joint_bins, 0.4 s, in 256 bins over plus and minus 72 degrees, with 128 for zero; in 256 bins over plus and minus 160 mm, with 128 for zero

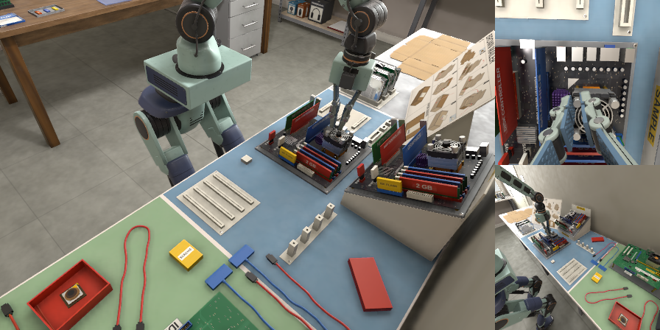R joints -42 27 -30 112 19 46 75, 456 134 95, 0 1 -100, 96 29 0, 11. Torso joints 312. Base. Camera 771 -612 630, -47 55 -69, 73 68 5

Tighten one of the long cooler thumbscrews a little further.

112 134 108 128 142 132 207 0 128 128 128 128
